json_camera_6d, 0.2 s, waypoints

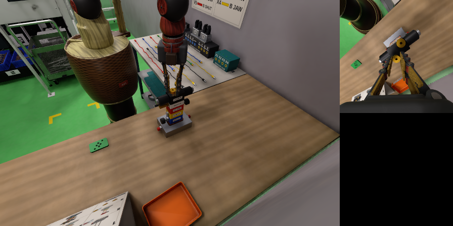R 11 -97 600, 1 67 74, 99 9 -10, 24. Base. Camera 650, 0 -67 -74
{"arm": {"position": [0.011, -0.097, 0.600], "rotation": [0.131, -0.735, 0.666, 0.991, 0.089, -0.097], "gripper": 0.024}, "base": [0.000, 0.000, 0.000]}

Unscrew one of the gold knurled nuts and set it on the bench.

{"arm": {"position": [0.011, -0.098, 0.600], "rotation": [-0.676, -0.542, 0.499, 0.737, -0.504, 0.450], "gripper": 0.014}, "base": [0.001, 0.000, 0.000]}
